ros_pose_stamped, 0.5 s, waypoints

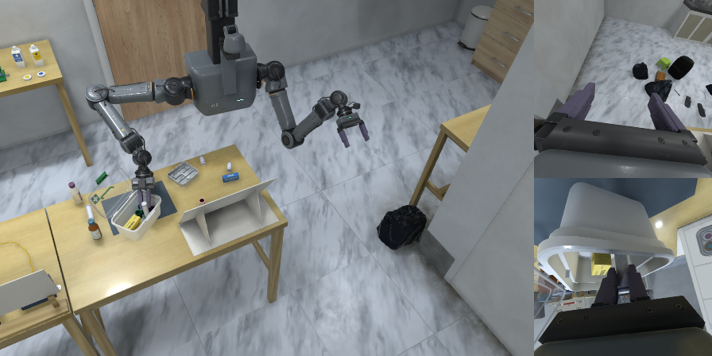R 441 -502 903, 67 -18 -72, 26 97 0, 22. L 573 442 1121, 86 8 -50, 9 -100 0, 94. Base. Camera 1767 -484 2465, -62 26 -74, 35 93 3
right_pose: {position: {x: 0.4413, y: -0.5021, z: 0.9025}, orientation: {x: 0.122, y: 0.918, z: -0.048, w: 0.374}}
right_gripper: {position: 0.0217}
left_pose: {position: {x: 0.5729, y: 0.4422, z: 1.1207}, orientation: {x: -0.864, y: -0.038, z: -0.501, w: 0.022}}
left_gripper: {position: 0.0940}
base: {forward: 0.0000, left: 0.0000, turn_left: 0.000}

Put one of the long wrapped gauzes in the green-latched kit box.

right_pose: {position: {x: 0.4412, y: -0.5019, z: 0.8903}, orientation: {x: 0.122, y: 0.918, z: -0.048, w: 0.374}}
right_gripper: {position: 0.0168}
base: {forward: 0.0001, left: 0.0001, turn_left: 0.000}
